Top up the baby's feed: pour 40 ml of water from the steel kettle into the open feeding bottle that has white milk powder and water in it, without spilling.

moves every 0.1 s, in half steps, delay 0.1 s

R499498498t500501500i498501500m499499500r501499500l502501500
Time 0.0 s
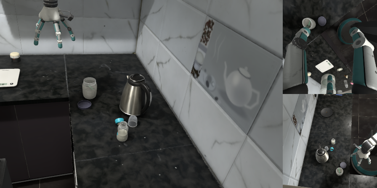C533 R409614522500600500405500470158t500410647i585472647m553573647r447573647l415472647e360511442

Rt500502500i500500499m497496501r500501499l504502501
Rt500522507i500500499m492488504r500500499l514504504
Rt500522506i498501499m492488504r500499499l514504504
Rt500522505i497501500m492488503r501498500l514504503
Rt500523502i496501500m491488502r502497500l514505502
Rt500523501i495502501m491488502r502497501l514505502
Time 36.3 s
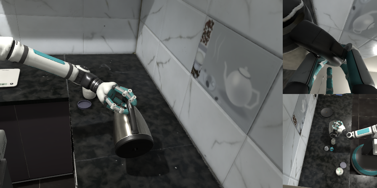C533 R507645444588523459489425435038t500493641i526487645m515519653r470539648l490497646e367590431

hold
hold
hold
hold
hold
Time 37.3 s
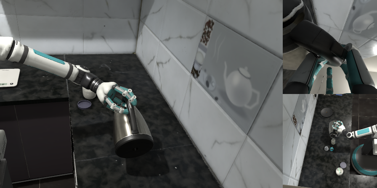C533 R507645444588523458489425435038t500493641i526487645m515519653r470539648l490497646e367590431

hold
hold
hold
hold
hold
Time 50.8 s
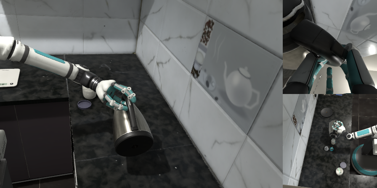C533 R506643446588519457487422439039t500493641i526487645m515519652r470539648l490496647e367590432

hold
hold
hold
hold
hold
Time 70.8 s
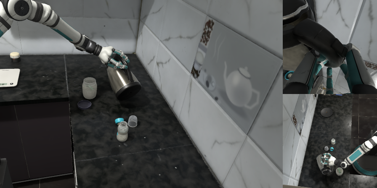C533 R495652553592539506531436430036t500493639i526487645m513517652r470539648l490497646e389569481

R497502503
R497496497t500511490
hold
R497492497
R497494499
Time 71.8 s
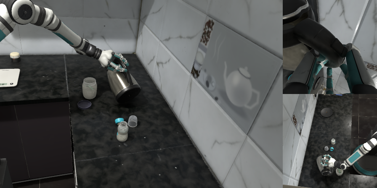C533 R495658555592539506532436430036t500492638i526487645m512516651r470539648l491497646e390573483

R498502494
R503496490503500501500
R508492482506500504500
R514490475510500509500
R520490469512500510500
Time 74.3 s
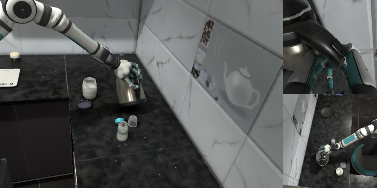C533 R515662530573562529546486412034t500495636i526487645m512516651r470540648l491500645e402564462

R522518462519500516500t500509491r504492499
R522520462519500516500t500509490
R521524464520500514500r503493499
R520524467522500513500
R518528468521500511500
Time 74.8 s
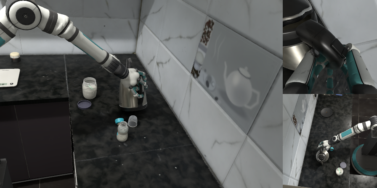C533 R522668520563566540546510412033t500495635i526487645m513516651r471540647l492501645e409567455

R519530470521500511500
R517534472522500513500
R515534473521500511500
R513530478518500508500
R513524482515500507500t500509491
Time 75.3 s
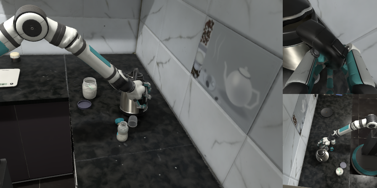C533 R527676511555563554543534416033t500495634i526488645m513516651r471540647l492501645e418573449

R508520486510500505500t500509490
R504514492508500504500
Rt500509489
Rr503493499
hold
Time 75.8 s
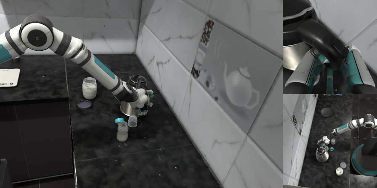C533 R530682508551560561541545421033t500495634i527488645m513516651r471540647l492501645e422579446

hold
Rt500499505i507498499m503505500r492511500l494498500
Rt500502504i513496503m504505500
Rt500503503m503505500r491511500
R497498503t500496506i512494503m504505500r491511499l495497502
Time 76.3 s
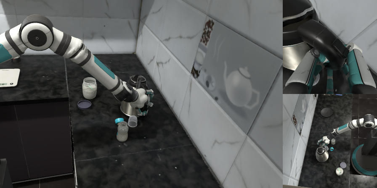C533 R530681508552560561541545421041t500495636i532488645m514519651r467547648l489501644e422579446

Rt500490509i512492502m505507501l497498502
Rt500486509i512491501m506508501r496506500l499499501
Rt500491505i512491500m506509501
Rt500493502i513495500m506509501
Rt500496499i514498499m507509501
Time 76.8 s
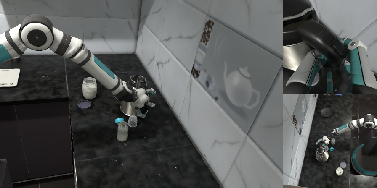C533 R530681508552560561541545421065t500486646i551477649m522529652r458558647l485498646e422579446

Rt500496499i514499499m507509501
Rt500499498i514498498m506509500
Rt500499501i512497498m506508499
Rt500499503i509498498m506508499
R494498500t500503502i507498499
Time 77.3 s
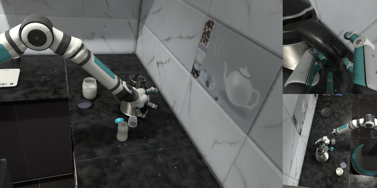C533 R530681508552560561542545421078t500484644i572473647m531542653r458559647l485498646e422579446

R490498497t500505502
R487494494t500502502i504499500m501502499
R485490493t500498501i503501501m503504498l501498501
R479490491t500497499m503505497r499501499l501498500
R476488488i503501500l501498500
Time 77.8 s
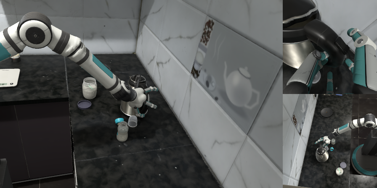C533 R527681507552560561541544420081t500486648i581471646m536548651r458559647l485498646e421576446

R475486484i504500500m501503498
R476482481i504500499m500501498
R477482479i504499499m499499498
R477482479
R476482477m499498499
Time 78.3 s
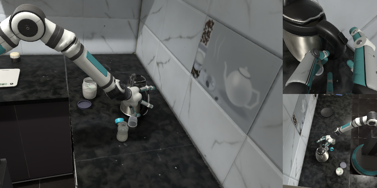C533 R521677503552560560541544420086t500484647i586472646m537551648r457560646l486496646e417570443

R477482479
R485486489
hold
hold
hold
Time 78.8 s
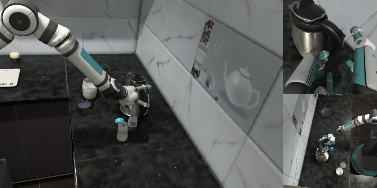C533 R517673498552560560541544420084t500484647i588471646m536549647r457560646l486496646e414565441

hold
hold
R495488493t500476500i454515503m488484500r519474500l474491500
R490478485t500477500i458514503m490487500r517477500l473491500
R485466476t500476500i471510499m495493500r510485500l473491500
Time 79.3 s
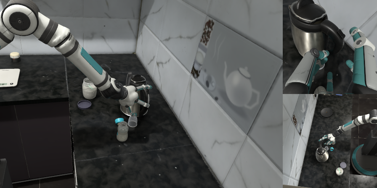C533 R517673498552560560541544420081t500478647i577475649m534546647r461554647l481494647e413565441

R482458470t500482500i495502497m502503500r500500499l481494500
R484454468t500484500i504499498m505507500r496506500l485495500
R482454468t500486500i508497499m506509500r494508500l488496500
R482454468t500488500i510497500m507509500r493509500l488496500
R482454468t500489500i511496500m507510500r493509500l489496500
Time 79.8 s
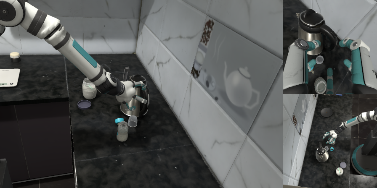C533 R513662490552560560541544420093t500445647i552483647m532544647r468544647l449484647e406556436

R483460472t500489500i511496500m507509500r493510500l489496500
R487468477t500489499i511496499m507509499r493510499l489496499
R490476485t500489499i511497499m507509499r493509499l489496499
R492482490t500489500i511497500m507510500r493509500l489496500
Rt500490500i511497500m507510500r493509500l489497500
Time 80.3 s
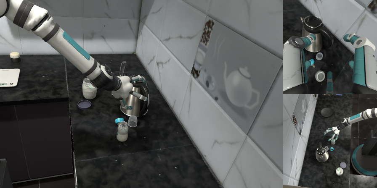C533 R510652483552560560541544420129t500427646i569478647m542558647r457558647l432478646e399550432

R497496499t500489500i511496500m506509500r494509500l489497500
Rt500491500i510497500m506508500r494508500l490497500
Rt500495500i506498500l494498500
Rt500497500
Rt500499500
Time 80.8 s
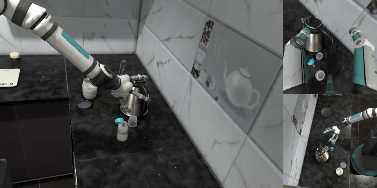C533 R509651482552560560541544420158t500411647i586472647m553573647r447572646l414472646e398550431

R496500501
hold
hold
hold
hold
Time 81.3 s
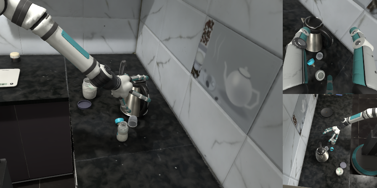C533 R509651482552560560541544420158t500410647i586472647m553573647r447573647l414472646e398550431

hold
hold
hold
hold
hold
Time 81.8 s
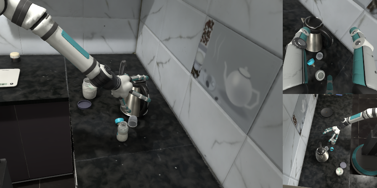C533 R509651482552560560541544420158t500410647i586472647m553573647r447573647l414472646e398550431

hold
hold
hold
hold
hold
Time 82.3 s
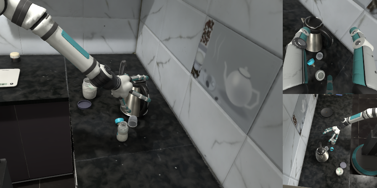C533 R509651482552560560541544420158t500410647i586472647m553573647r447573647l414472646e398550431

hold
hold
hold
hold
hold
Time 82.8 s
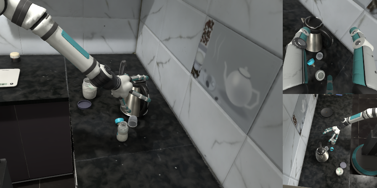C533 R509651482552560560541544420158t500410647i586472647m553573647r447573647l414472646e398550431

done
